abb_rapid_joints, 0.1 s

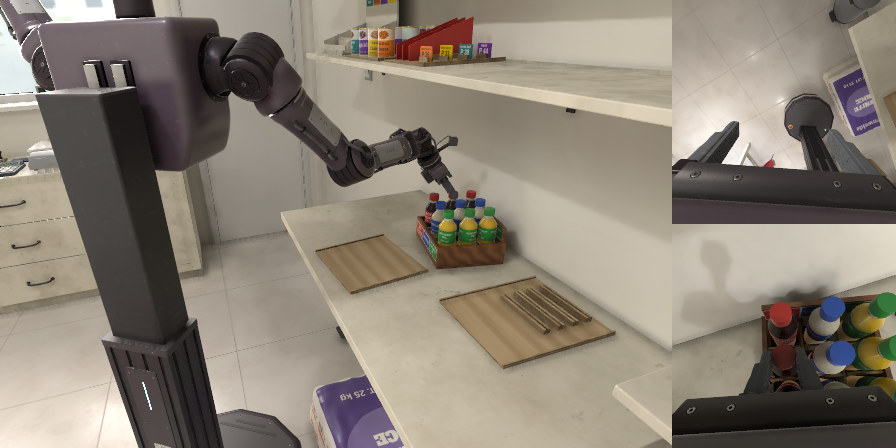R joints 27 30 1 57 7 -68 52, 590 -609 164, 20 -53 -82, -94 -35 0, 29. L joints -17 137 32 109 -79 44 135, 433 298 507, 0 0 -100, 0 -100 0, 110. Torso joints 936. Base. Camera -700 -607 647, 87 26 -42, 27 -96 -4
T_ROB_R: MoveAbsJ [26.8,30.5,1.0,57.0,6.9,-67.5,51.8], vmax, fine, tool0;
T_ROB_R: g_MoveTo 28.6;
T_ROB_L: MoveAbsJ [-17.4,137.1,32.4,109.2,-78.6,43.6,134.8], vmax, fine, tool0;
T_ROB_L: g_MoveTo 110.0;
Set_torso [935.7];
Set_base [0.0,0.0,0.0];

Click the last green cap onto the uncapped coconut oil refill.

T_ROB_R: MoveAbsJ [26.8,30.4,0.8,56.6,7.0,-67.1,51.9], vmax, fine, tool0;
T_ROB_R: g_MoveTo 0.0;
